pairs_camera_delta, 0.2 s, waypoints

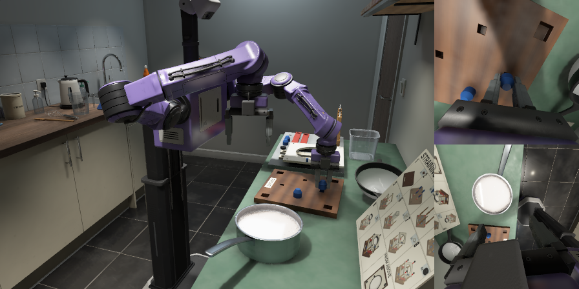R 85 -12 873, 2 95 32, -99 -3 14, 94. L 383 142 1174, 2 95 32, 96 7 -26, 28. Base. Camera 578, -2 -95 -32

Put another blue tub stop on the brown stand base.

R: position x=+2 y=+0 z=+0 rotation rx=-0.1 ry=-0.1 rz=+0.1 | L: position x=+0 y=+11 z=+3 rotation rx=+0.2 ry=+0.0 rz=+0.2 grip=-28 | base forward=+0 left=+0 turn_left=+0.0
